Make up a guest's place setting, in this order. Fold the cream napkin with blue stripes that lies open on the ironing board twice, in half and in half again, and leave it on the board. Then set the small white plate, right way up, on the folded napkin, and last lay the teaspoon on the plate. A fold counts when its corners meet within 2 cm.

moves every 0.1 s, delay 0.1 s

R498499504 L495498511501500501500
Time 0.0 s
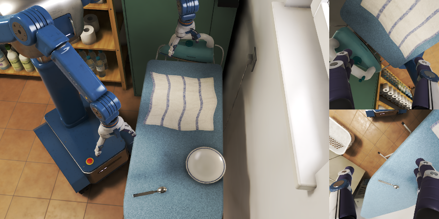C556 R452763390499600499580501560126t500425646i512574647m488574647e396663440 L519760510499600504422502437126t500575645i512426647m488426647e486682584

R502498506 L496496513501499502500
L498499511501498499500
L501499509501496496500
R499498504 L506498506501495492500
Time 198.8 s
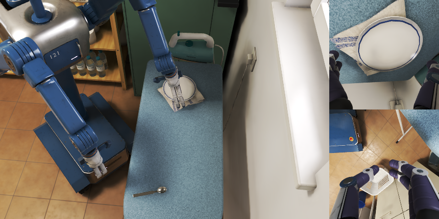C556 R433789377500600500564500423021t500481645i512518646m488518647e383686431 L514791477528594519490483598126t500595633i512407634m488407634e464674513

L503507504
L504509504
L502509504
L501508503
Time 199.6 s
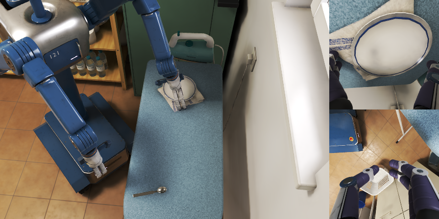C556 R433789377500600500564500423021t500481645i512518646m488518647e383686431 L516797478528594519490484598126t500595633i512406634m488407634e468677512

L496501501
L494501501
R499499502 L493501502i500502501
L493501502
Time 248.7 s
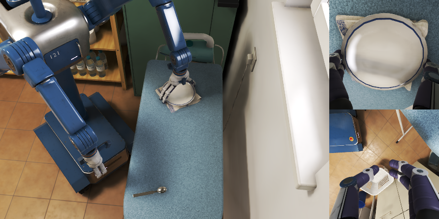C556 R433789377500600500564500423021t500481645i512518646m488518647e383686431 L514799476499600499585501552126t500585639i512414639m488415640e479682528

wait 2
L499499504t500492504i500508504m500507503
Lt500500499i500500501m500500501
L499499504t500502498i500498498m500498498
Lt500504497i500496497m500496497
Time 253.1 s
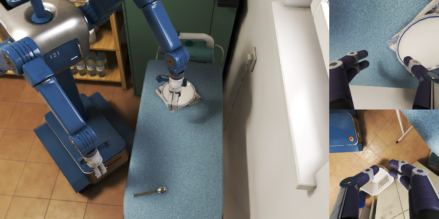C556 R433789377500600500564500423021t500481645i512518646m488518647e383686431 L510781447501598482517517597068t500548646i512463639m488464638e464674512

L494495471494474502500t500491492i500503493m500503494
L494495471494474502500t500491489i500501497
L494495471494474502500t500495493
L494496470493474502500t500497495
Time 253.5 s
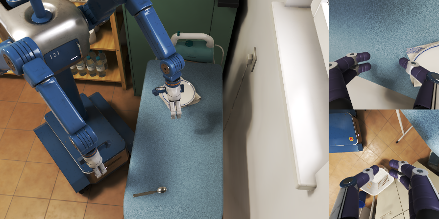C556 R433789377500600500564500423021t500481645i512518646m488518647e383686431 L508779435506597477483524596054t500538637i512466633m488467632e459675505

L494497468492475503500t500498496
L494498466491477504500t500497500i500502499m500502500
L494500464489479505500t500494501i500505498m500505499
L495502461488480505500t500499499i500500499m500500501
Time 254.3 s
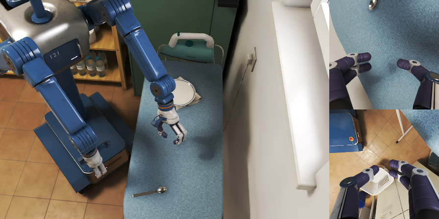C556 R433789377500600500564500423021t500481645i512518646m488518647e383686431 L505781399515587454424540551049t500534631i512468631m488467632e451687485

L494504460485483506500
L494504461485483506500
L493505460485483506500
L493505461486483506500
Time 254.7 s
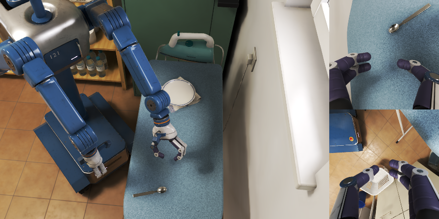C556 R433789377500600500564500423021t500481645i512518646m488518647e383686431 L503783382520579443411540524050t500534631i512468631m488467632e450694479

L494504467487485505500
L495502473489487504500
L495500482491491502500
L495500490494494501500
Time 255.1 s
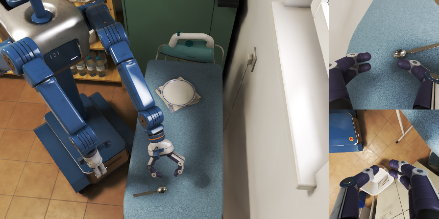C556 R433789377500600500564500423021t500481645i512518646m488518647e383686431 L502785366528571436406535497050t500534631i512468631m488467632e448706473

L496499498
L497499503
L497497504499501501500
hold
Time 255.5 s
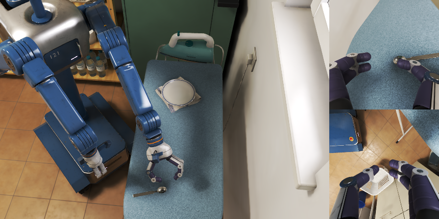C556 R433789377500600500564500423021t500481645i512518646m488518647e383686431 L502785364531569435406534492050t500534631i512468631m488467632e448709471

hold
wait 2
L496499504
hold
hold
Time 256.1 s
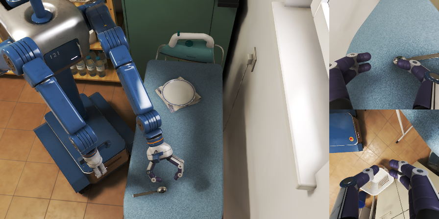C556 R433789377500600500564500423021t500481645i512518646m488518647e383686431 L502785364530569434406534493050t500534631i512468631m488467632e448709471

hold
L497499504499500501500t500504507i500488515m500489515
L498500505499499501500t500520514i500477515m500479515
L499501505499498502500t500524513i500480511m500481511
L499501505498497504500i500486503m500486503
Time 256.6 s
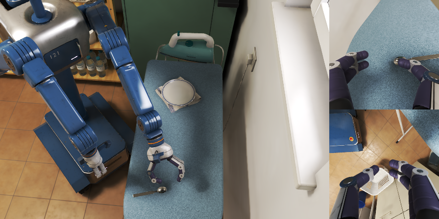C556 R433789377500600500564500423021t500481645i512518646m488518647e383686431 L503785364531569434406533491067t500539638i512456643m488456643e448710471

L501503506497496505500
L502504506497495506500
L502505506497494507500t500501499
L502505507497494507500
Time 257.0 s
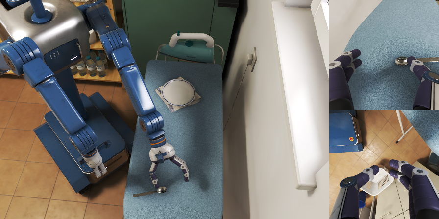C556 R433789377500600500564500423021t500481645i512518646m488518647e383686431 L505787364531569434405526484099t500558646i512443646m488443646e450712471

L501507508497494506500
L501506508497495506500
L500505507498496506500
L499504507499496505500
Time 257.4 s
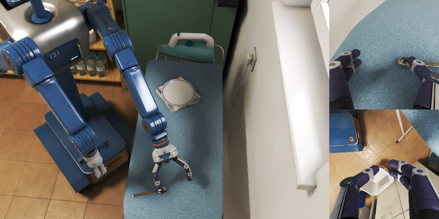C556 R433789377500600500564500423021t500481645i512518646m488518647e383686431 L508790365530569434405516473100t500559645i512442646m488442646e452715471

L498504508499497503500
L497503508499499502500
hold
hold
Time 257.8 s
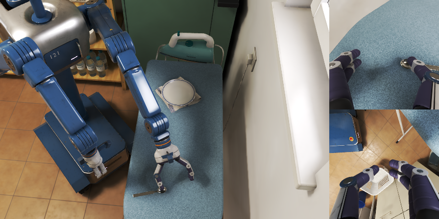C556 R433789377500600500564500423021t500481645i512518646m488518647e383686431 L509791365530569434406512469100t500559645i512442646m488442646e453716471

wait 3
L494501507
hold
L494501507
hold
hold
L495504507
L495507507
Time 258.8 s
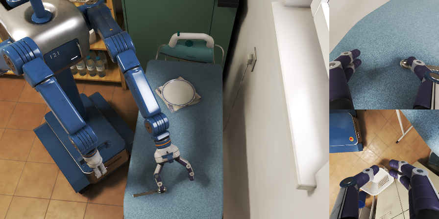C556 R433789377500600500564500423021t500481645i512518646m488518647e383686431 L509791365530569434406512469100t500559645i512442646m488442646e453715471

L495510508
L495513509
L495513509501500501500
L495510508
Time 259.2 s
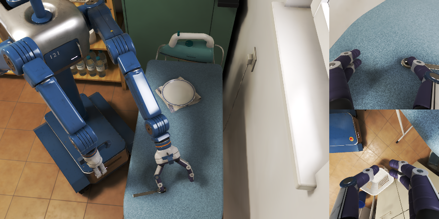C556 R433789377500600500564500423021t500481645i512518646m488518647e383686431 L509794365530569434406512469100t500559645i512442646m488442646e453718471

L494509508
L494510509
L494509511
L494507512501501500500t500499501
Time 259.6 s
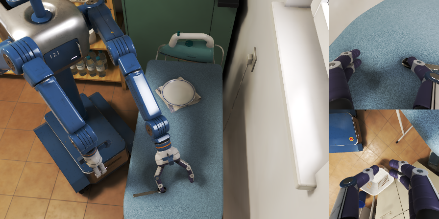C556 R433789377500600500564500423021t500481645i512518646m488518647e383686431 L510795365531569434406511468101t500560645i512442646m488442646e454719471

L494505515
L494505519
L495505522
L495506525
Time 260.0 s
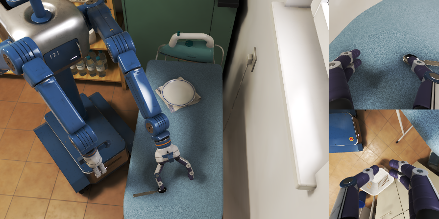C556 R433789377500600500564500423021t500481645i512518646m488518647e383686431 L509795368531569434406510467101t500560645i512442646m488442646e454715472

L494506527502501499500t500498501
L494502527t500499500
L492502528501501500500
L493503528t500499500
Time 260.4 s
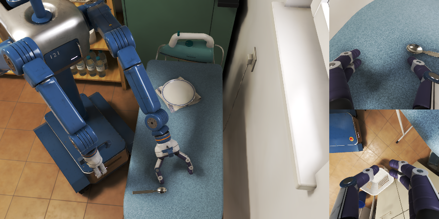C556 R433789377500600500564500423021t500481645i512518646m488518647e383686431 L509796375531570435406511467100t500559646i512442646m488442646e453708474

L494503524
L494503520
L493503517
hold
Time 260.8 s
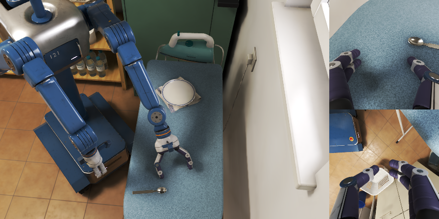C556 R433789377500600500564500423021t500481645i512518646m488518647e383686431 L509796379530570435406511468100t500559646i512442646m488442646e453706475

hold
hold
L493501513
L493498512
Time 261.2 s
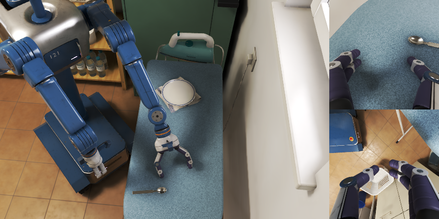C556 R433789377500600500564500423021t500481645i512518646m488518647e383686431 L509796379530570436406511468099t500559646i512442646m488442646e453705475

L493494512
L494490512
L494488511t500501500
L494489511
